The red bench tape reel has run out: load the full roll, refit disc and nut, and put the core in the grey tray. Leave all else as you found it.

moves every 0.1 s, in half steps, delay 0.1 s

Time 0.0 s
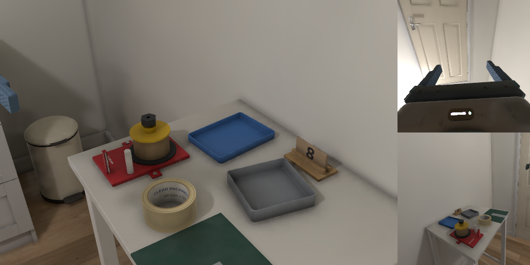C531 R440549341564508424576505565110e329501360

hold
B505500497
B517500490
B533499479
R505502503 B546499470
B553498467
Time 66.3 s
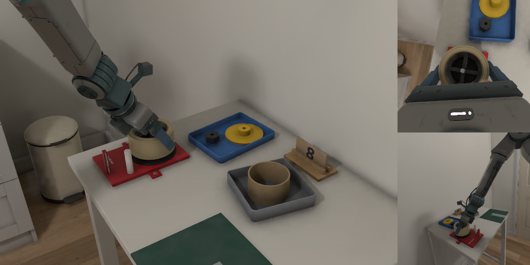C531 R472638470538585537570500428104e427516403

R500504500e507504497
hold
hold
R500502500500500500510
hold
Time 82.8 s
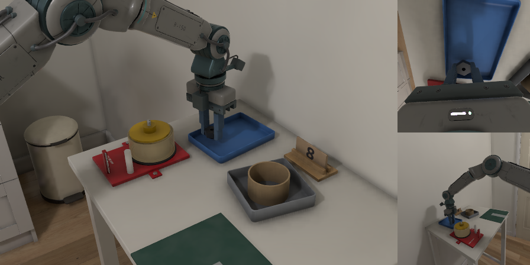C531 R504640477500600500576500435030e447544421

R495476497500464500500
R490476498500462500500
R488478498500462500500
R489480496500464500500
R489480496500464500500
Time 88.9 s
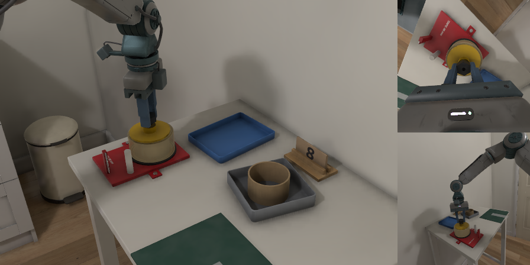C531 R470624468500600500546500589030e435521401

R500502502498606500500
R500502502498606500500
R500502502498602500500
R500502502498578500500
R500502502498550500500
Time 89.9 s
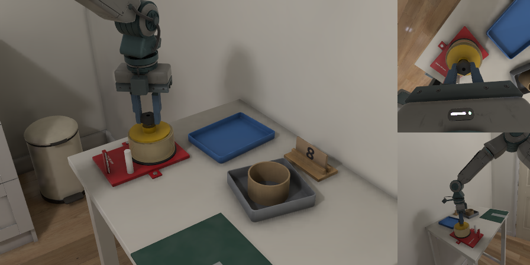C531 R470624468500600500597500476030e426517408

R502502502498536500500
R502502502498536500500
R502502502498534500500
R502502502498534500500
R502502502498540500500
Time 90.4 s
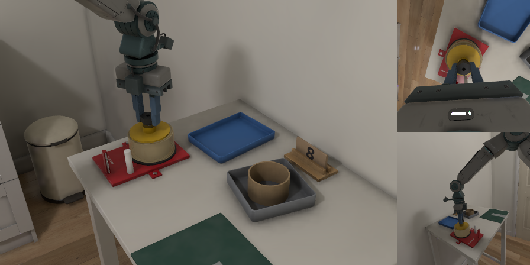C531 R470624468500600500582500443030e424517410

R502502502498564500500
R502502502498590500500
R502502502498602500500
R502502502498606500500e486500518
R502502502498608500500
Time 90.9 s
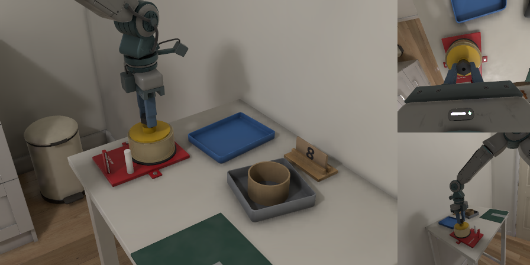C531 R470624468500600500525500403030e420516414

R502502500498606500500
R502502500498606500500
R502502500498606502500
R502500500498606502500
R500500500498608502500
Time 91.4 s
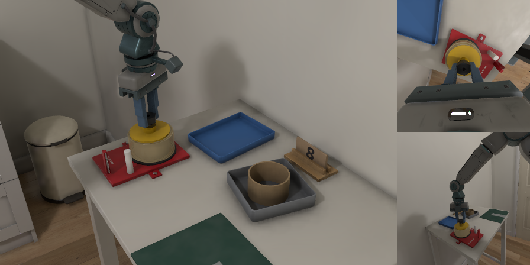C531 R470624468500600500432501427030e415516419

R500500500498608502500
R500500500498606502500
R500500500498606502500
R500500500498600502500
R500500500498562502500
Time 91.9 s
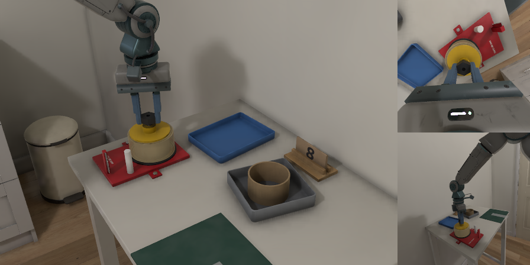C531 R470624468501600500404501526030e409517425

R500500500498522502500
hold
hold
R500500500500498502518
hold
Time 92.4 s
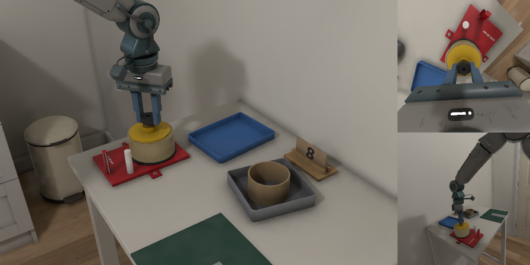C531 R470624468501600501406500535047e409517426

hold
hold
R500500498498494500500
R500500500500466500500
R500500500500432500500
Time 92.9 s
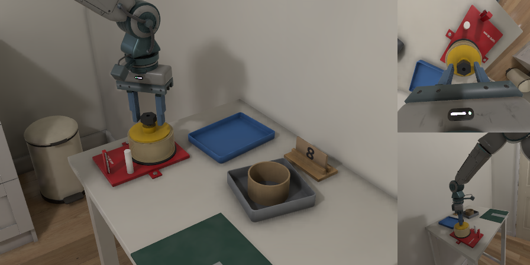C531 R470624468500600500403500525048e410517426

R500498498500408500500
R500498500500394500500
R500500500502390502500
R500500500502390502500
R500500498500390500500
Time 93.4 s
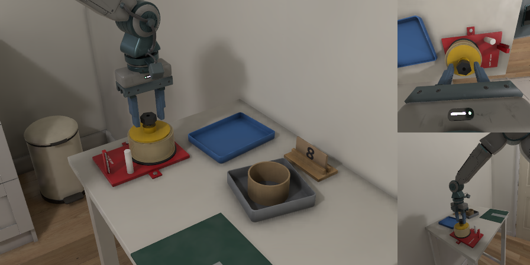C531 R470624468500600500424500435048e415516420

R498500500500388500500e524498474
R498500500500388500500
R502500498502390502500
R500500500500390502500
R500500500500390500500
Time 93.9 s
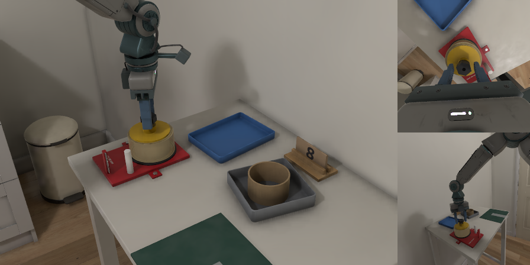C531 R470624468500600499519499402048e421516414

R500500500502390500500
R500500500502388502500
R500500500500388502500
R500500500500390500500
R500500500500390500500
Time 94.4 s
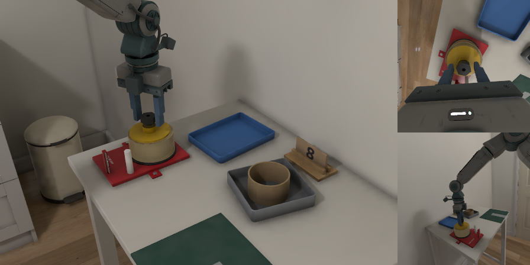C531 R470624468500600500594500467048e426518409

R500500500500390500500
R500500500502388500500
R498500500502388500500e528512471
R498500498500390500500
R500500498500390500500
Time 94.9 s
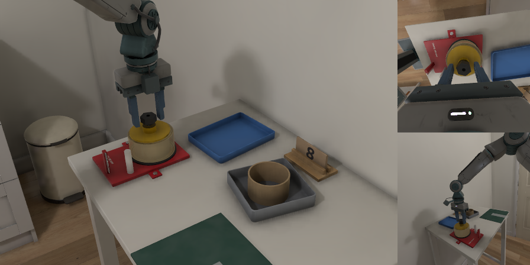C531 R470625468500600500576500565048e433520402

R500500500500390502500
R500500500500392502500
R502500500500400500500
R500500500500416500500
R498500500500450500500
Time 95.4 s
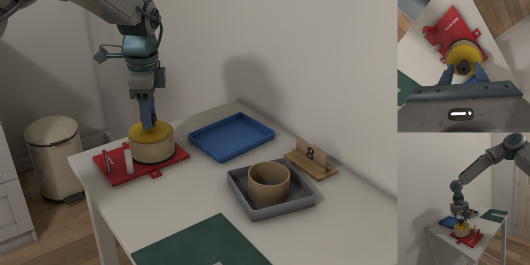C531 R470625468500600499487501599048e440524397

R500500500
hold
hold
R500500500500500500475
hold
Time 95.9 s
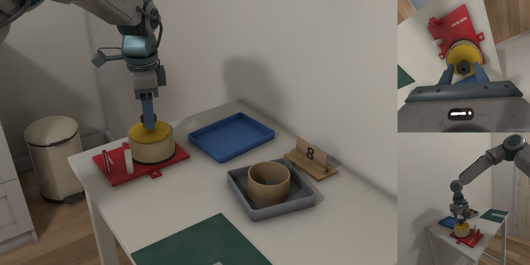C531 R470625468500600499484501599031e440524397

hold
hold
R500500500500520500500
R500500500500552500490
R500500500500582500500
R500500500500600500500
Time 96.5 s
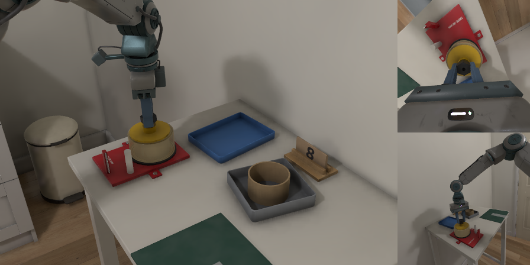C531 R470625468500600500519500598030e438523399

R500500500500608500500
R500500500500610498500
R500500500500612498500
R500500500500612500500
R500500500498610500500e480492520
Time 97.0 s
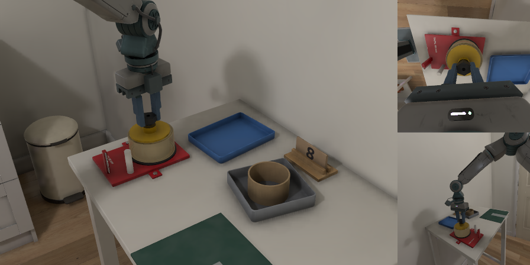C531 R470625468500600500590500543030e430519405

R500500500498610498500
R500500500498594500500
R500500500498566500500
R500500500498544500500
R500500500498538500500
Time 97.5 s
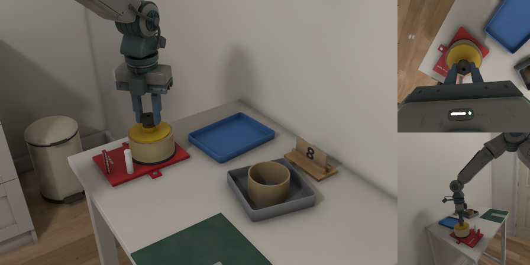C531 R470625468500600500593500463030e426517409

R500500500498536500500
R500500500498536500500
R500500500498536500500
R500500500498536500500
R500500500498536500500
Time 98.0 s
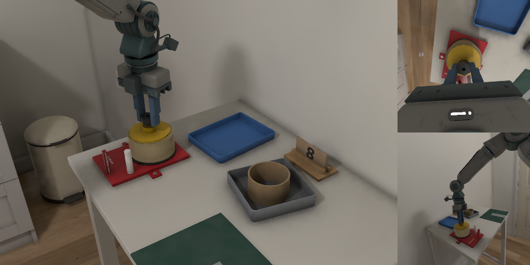C531 R470625468500600500575500434030e424517411

R500500500498536500500
R500500500498536500500
R500500500498536500500
R500500500498554500500
R500500500498584500500
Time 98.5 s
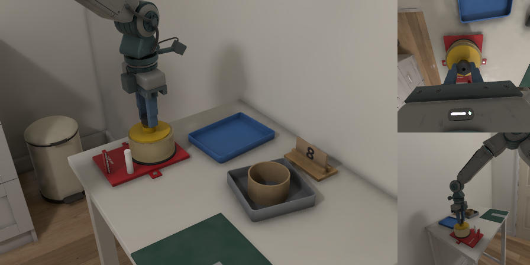C531 R470625468500600501547500412030e421516413

R500500500498604500500
R500500500498610502500
R500500500498610502500
R500500500498610502500
R500500500498612502500
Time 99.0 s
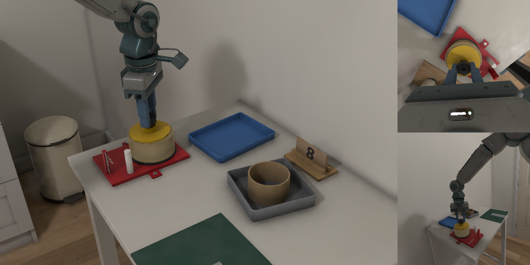C531 R470624468501600501444501417030e416516418

R500500500498612502500
R498500500498612502500e486504520
R498500500498610502500
R498500500498604502500
R498500500498594502500
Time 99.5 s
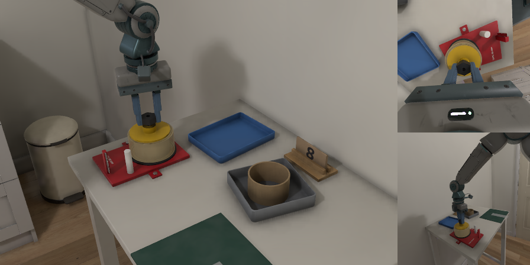C531 R470624468501600500400501496030e410517424

R498500500498568502500
R498500500498532502500
hold
hold
R498500500500498502518
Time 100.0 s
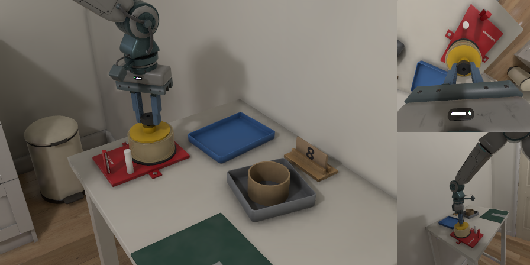C531 R470624468501600500407501536030e409517426

hold
hold
hold
R502500498500494500500
R500500500500466500500
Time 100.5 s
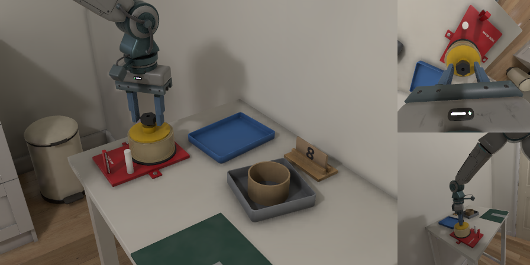C531 R470625468500600500406500534048e409517426

R500500500500432500500
R500500500500408500500
R500500500500396502500
R500500500500390502500
R500500498502388500500
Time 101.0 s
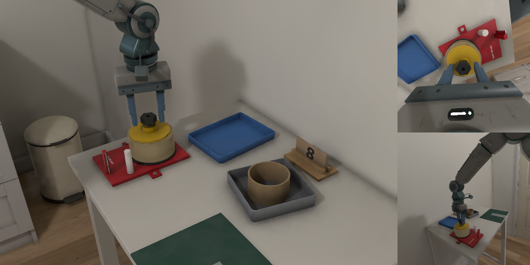C531 R470625468500600499408500462048e413517421

R500500498502388500500
R500500500500390500500
R502500500500390500500
R500500500500388502500
R500500498500388502500e527502475
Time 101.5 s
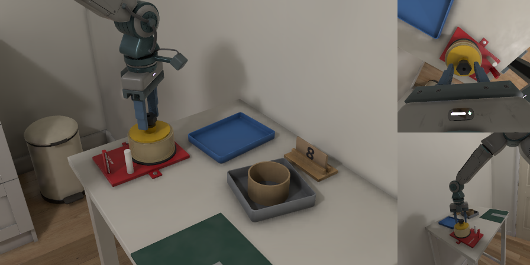C531 R470625468500600500487500401048e419516416

R500500500500390500500
R500500500502390500500
R498500500502390502500
R500500500500390502500
R502500500500388500500
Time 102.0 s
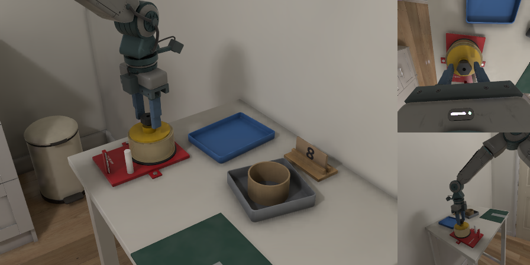C531 R470625468500600500579500439048e425517410

R500500500500388500500
R500500500500390500500
R500500500502390500500
R500500500502390502500
R500500498500390500500
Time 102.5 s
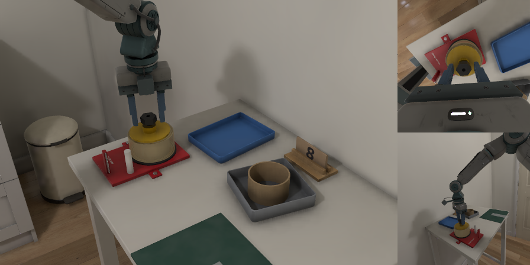C531 R470625468500600500592500538048e431519404

R500500500500388500500e530514473
R500500500500388500500
R502500498500392500500
R500500500500402500500
R498500500500416502500
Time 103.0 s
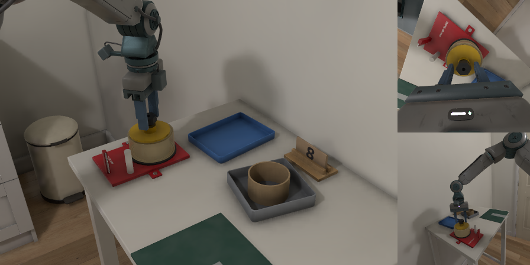C531 R470625468500600500506500600048e439523398

R500500500500450502500
R500500500500484500500
hold
hold
R500500500500500500475
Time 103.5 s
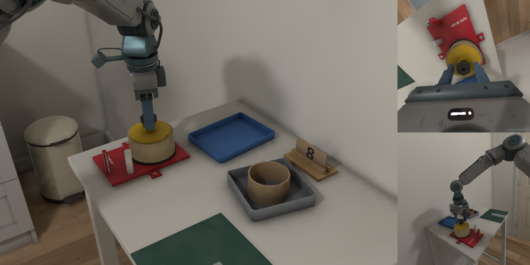C531 R470625468500600499484501599048e441524397

hold
R500500500
hold
R500500500500506500500
R500500500500536500500
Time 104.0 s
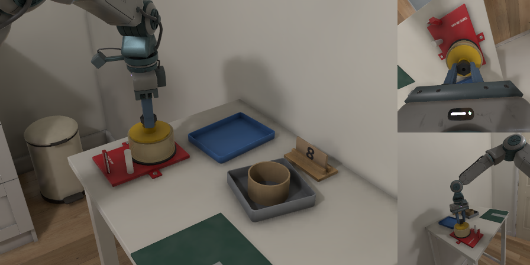C531 R470625468500600499485501599031e441524397

R500500500500568500490
R500500500500592500500
R500500500500606500500
R500500500500610500500
R500500500500610498500
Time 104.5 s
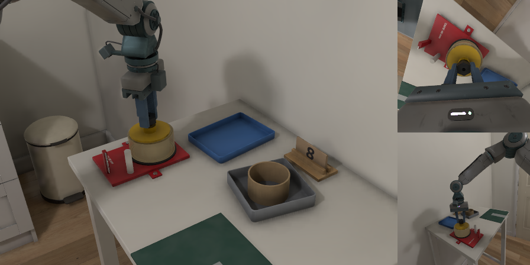C531 R470625468500600500556500583030e434521402

R500500500498610498500
R500500500498612500500
R500500500498612500500e480492518
R500500500498606498500
R500500500498580500500
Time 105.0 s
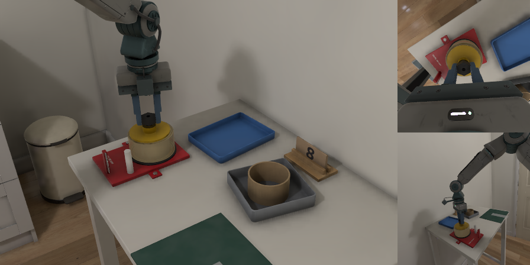C531 R470625468500600500599500484030e428518407

R500500500498552500500
R500500500498538500500
R500500500498536500500
R500500500498536500500
R500500500498536500500
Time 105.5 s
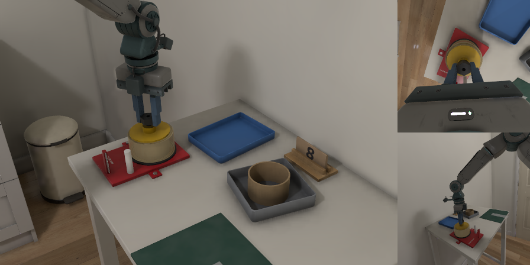C531 R470625468500600500586500448030e425517410

R500500500498538500500
R500500500498538500500
R500500500498536500500
R498500500498536500500
R498500500498536500500
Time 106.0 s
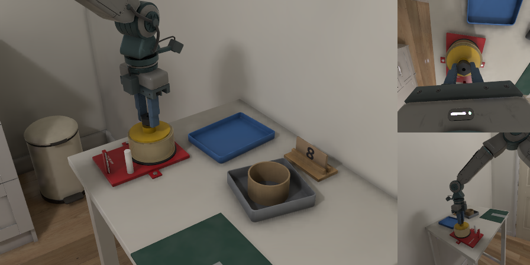C531 R470625468500600500562500422030e423517412

R498500500498542500500
R498500500498566500500
R498500500498594500500
R498500500498608500500
R498500500498612500500
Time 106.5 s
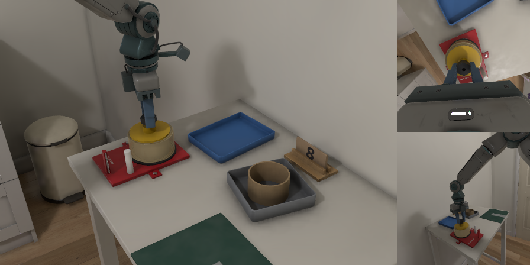C531 R470625468500600500493500400030e419516416

R498500500498612500500
R498498500498610502500
R498498500498610502500
R498498500498612502500
R498498500498612502500
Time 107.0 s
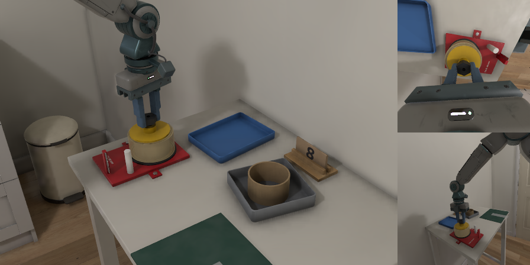C531 R470625468501600501415501447030e413516421

R498498500498608502500e486506520
R498498500498600502500
R498498500498584502500
R498498500498550502500
hold
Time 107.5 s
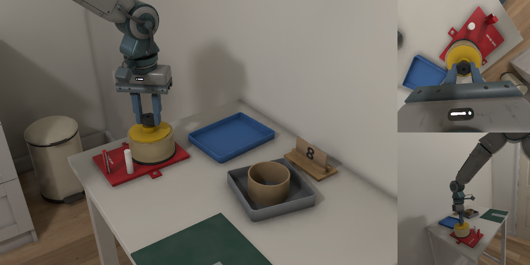C531 R470625468501600500406501534030e409517426

hold
hold
R498498500498500502518
hold
hold
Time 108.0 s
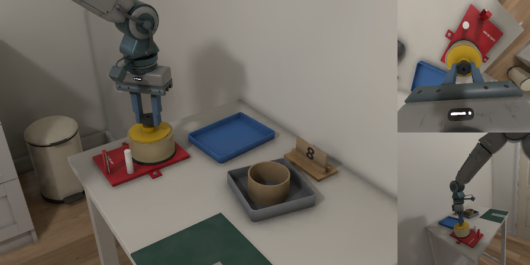C531 R470625468501600500407501536048e409517426

hold
R502502500500480502500
R500500500500446502500
R500500500500418500500
R500500498502400500500
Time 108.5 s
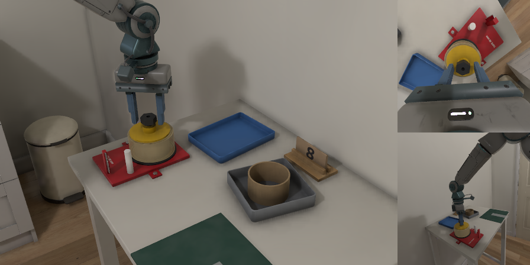C531 R470625468500600499400500501048e411517424

R500500498502392502500
R500500498500390500500
R500500500500390500500
R500500500500388502500
R502500500502388502500
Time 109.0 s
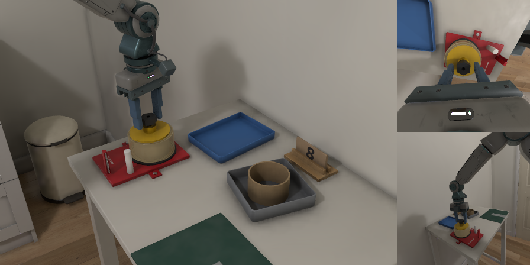C531 R470625468500600499448499414048e416516419

R500500500502390500500
R498498500500390500500
R500500500500390500500e525502475
R502500500500390502500
R500500498500388502500
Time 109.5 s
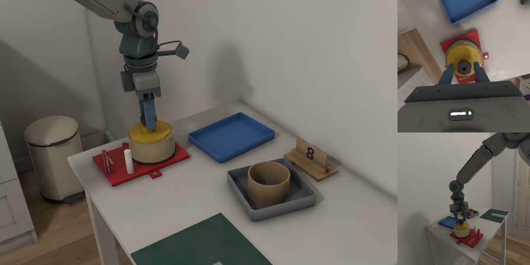C531 R470625468500600499557499418048e422517412

R498500500502388500500
R500500500502390500500
R502500500500390500500
R500500500500390500500
R500500500500388500500
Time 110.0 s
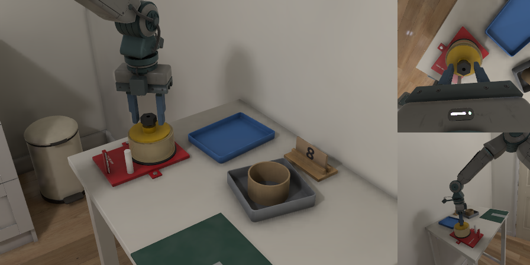C531 R470625468500600500600500497048e428518407

R500500498500388502500
R500500500500390502500
R500500500500390500500
R500500500502390500500
R500500500502390500500e534518472
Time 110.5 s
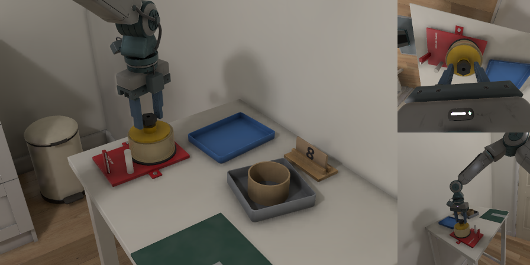C531 R470625468500600500543500590048e435521401

R500500500500394500500
R500500500500406500500
R500500500500434500500
R500500500500468500500
hold
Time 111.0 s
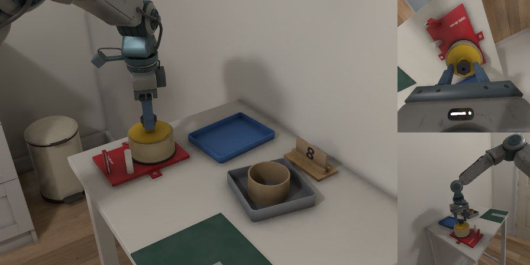C531 R470625468500600500484500599048e441525396

hold
hold
R500500500500502500475
hold
hold
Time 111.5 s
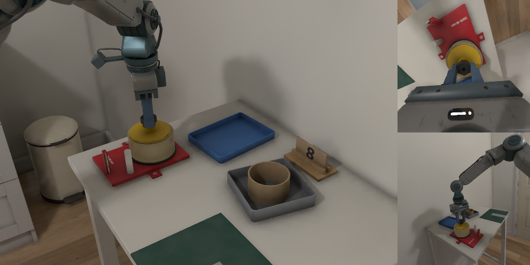C531 R470625468500600500484500599031e441525396

hold
R500500500500518500500
R500500500500552500490
R500500500500582500500
R500500500500600500500
R500500500500608500500
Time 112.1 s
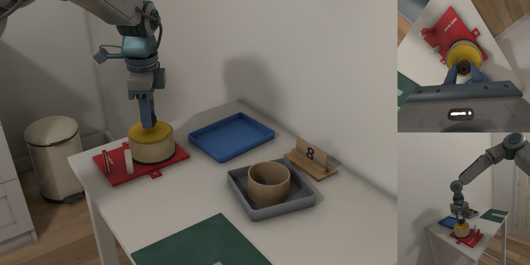C531 R470625468500600500528500596030e437522400

R500500500500612500500
R500500500500612500500
R500500500500610500500
R500500500498594498500
R500500500498564498500
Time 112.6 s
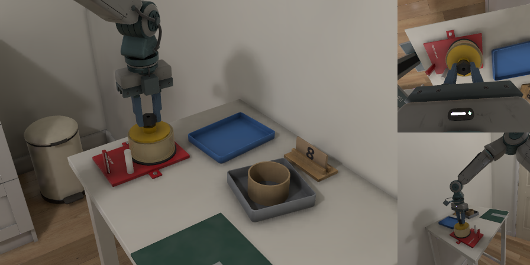C531 R470625468500600500597500525030e429519406

R500500500500544500500
R500500500500538500500
R500500500498536500500
R500500500498536500500
R500500500500536500500
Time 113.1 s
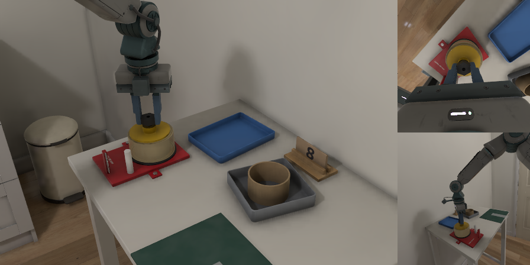C531 R470625468500600500599500484030e427518408

R500500500500536500500
R500500500498536500500
R500500500498536500500
R500500500498536500500
R500500500498538500500
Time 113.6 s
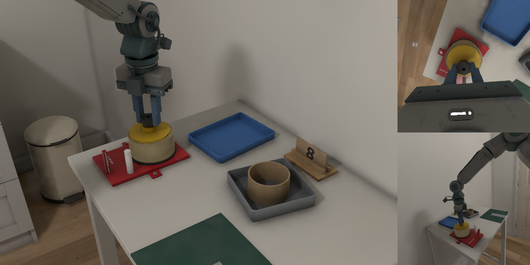C531 R470625468500600500586500448030e425517410

R500500500498538500500
R500500500498536500500
R500500500498536500500
R500500500500536500500
R500500500500536500500
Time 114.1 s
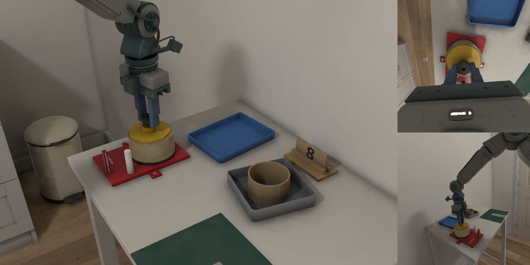C531 R470625468500600500565500424030e423517412

R500500500498536500500
R500500500498554500500e493500507
R500500500498584500500
R498500500498602500500
R498500500498610500500
